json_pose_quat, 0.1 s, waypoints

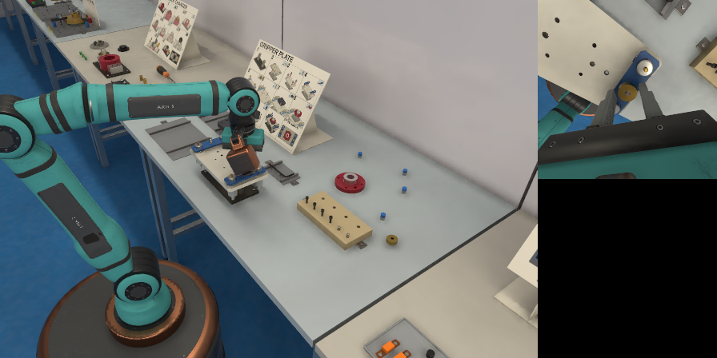R 425 -26 971, 0 0 -100, 87 -50 1, 38. Base. Camera 111 -1021 1700, 29 75 -59, 93 -37 -1
{"arm": {"position": [0.425, -0.026, 0.971], "rotation": [0.002, 0.865, 0.502, 0.001], "gripper": 0.038}, "base": [0.000, 0.000, 0.000]}

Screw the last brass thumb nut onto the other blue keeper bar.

{"arm": {"position": [0.425, -0.026, 0.981], "rotation": [0.002, 0.869, 0.495, 0.000]}, "base": [0.000, -0.001, 0.000]}
